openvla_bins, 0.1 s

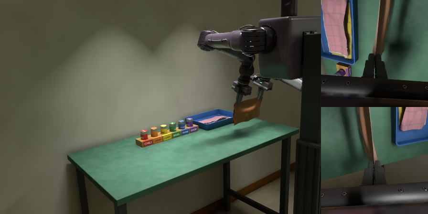R 626 -61 1869, -12 88 46, -55 -45 71, 2. L 467 -27 1768, -11 88 47, 55 45 -71, 2. Base. Camera 1412, -6 -97 -23

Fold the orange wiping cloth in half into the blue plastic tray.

128 128 128 128 128 128 0 128 128 128 128 128 128 3 128 128 128
